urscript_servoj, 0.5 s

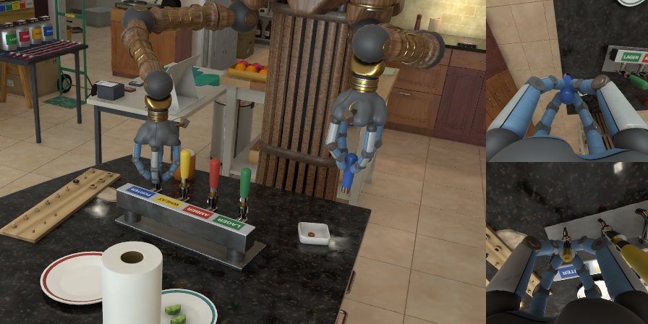R joints 32 91 -105 82 -87 75 -158, 783 -172 140, 0 0 -100, 90 44 0, 28, tips 0 -24 178, 24 0 179, 0 24 178, -24 -1 179. L joints 39 96 -82 54 90 -99 151, 864 418 361, 0 0 -100, 71 -71 0, 22, tips 0 21 178, 20 0 179, 0 -21 179, -22 0 178. Torso joints 473. Base. Camera 2074 653 860, -85 -36 -40, -42 90 8
servoj([0.5654, 1.5830, -1.8246, 1.4225, -1.5231, 1.3163, -2.7510]) # right
rq_move(218) # right
set_thumb([0.000, -0.024, 0.178]) # right
set_index([0.024, 0.000, 0.179]) # right
set_middle([0.000, 0.024, 0.178]) # right
set_ring([-0.024, -0.001, 0.179]) # right
servoj([0.6781, 1.6692, -1.4380, 0.9476, 1.5709, -1.7301, 2.6301]) # left
rq_move(226) # left
set_thumb([0.000, 0.021, 0.178]) # left
set_index([0.020, 0.000, 0.179]) # left
set_middle([0.000, -0.021, 0.179]) # left
set_ring([-0.022, 0.000, 0.178]) # left
set_torso([0.473])
set_base([0.000, 0.000, 0.0000])

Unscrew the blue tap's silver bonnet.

servoj([0.5633, 1.5891, -1.8339, 1.4216, -1.5141, 1.3102, -2.2574]) # right
rq_move(209) # right
set_thumb([0.000, -0.026, 0.178]) # right
set_index([0.027, 0.000, 0.179]) # right
set_middle([-0.001, 0.027, 0.178]) # right
set_ring([-0.027, -0.001, 0.179]) # right
servoj([0.6791, 1.6695, -1.4375, 0.9493, 1.5713, -1.7305, 2.6309]) # left
rq_move(245) # left
set_thumb([-0.002, 0.010, 0.172]) # left
set_index([0.005, 0.001, 0.171]) # left
set_middle([-0.001, -0.005, 0.170]) # left
set_ring([-0.004, 0.001, 0.168]) # left
set_base([0.000, 0.000, -0.0004])
